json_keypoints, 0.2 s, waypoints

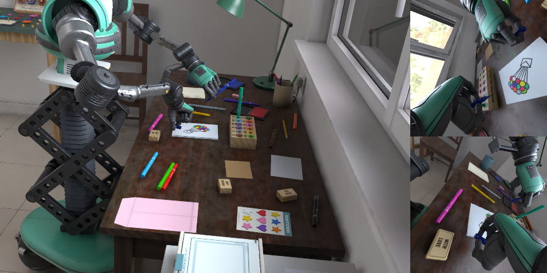R 359 -87 38, 1 -1 -100, 29 96 0, 1, tips 18 36 106, 18 59 108, 6 45 63, -10 43 56, -22 41 51. L 487 69 106, 55 8 -83, -39 90 -18, 0, tips 17 -35 106, 19 -55 107, 7 -45 63, -10 -43 56, -22 -42 51. Base. Camera 477 -1621 780, -1 90 -44, 100 5 8
{"right": {"points": [357.9, -86.6, 157.8, 355.6, -97.1, 37.9, 361.7, -77.3, 37.8], "thumb": [17.6, 36.2, 105.6], "index": [18.3, 58.5, 107.8], "middle": [6.4, 45.3, 62.8], "ring": [-9.8, 42.7, 55.7], "little": [-21.7, 41.4, 51.2]}, "left": {"points": [420.8, 59.6, 206.0, 483.4, 77.9, 104.7, 491.2, 59.8, 108.2], "thumb": [17.0, -35.5, 105.6], "index": [18.8, -55.3, 106.5], "middle": [6.8, -44.8, 62.6], "ring": [-10.5, -42.8, 56.0], "little": [-22.1, -42.0, 51.1]}, "base": [0.0, 0.0, 0.000]}

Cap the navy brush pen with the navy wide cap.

{"right": {"points": [354.4, -113.3, 160.4, 352.7, -123.8, 40.5, 355.1, -103.9, 40.4], "thumb": [18.8, 45.3, 101.3], "index": [19.6, 50.6, 104.0], "middle": [6.5, 44.6, 63.7], "ring": [-10.0, 42.1, 56.1], "little": [-21.0, 40.6, 51.8]}, "left": {"points": [413.1, 64.1, 241.5, 471.1, 61.9, 136.0, 478.1, 43.7, 142.2], "thumb": [20.2, -55.2, 94.8], "index": [23.9, -36.2, 91.3], "ring": [-10.7, -43.1, 55.9], "little": [-21.6, -42.0, 51.0]}, "base": [0.0, -0.1, 0.000]}
